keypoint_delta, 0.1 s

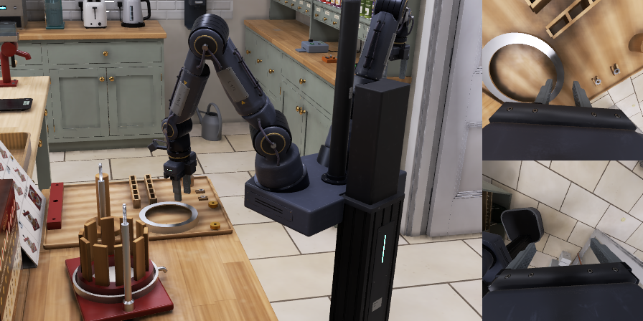R 578 538 2309, 0 100 0, 73 0 68, 110. L -156 781 1753, 6 99 10, 46 -12 88, 40. Base. Camera 1704, 1 36 93, 100 -3 0

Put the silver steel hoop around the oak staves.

R500500500 L500502500501500500501500500 B500500500
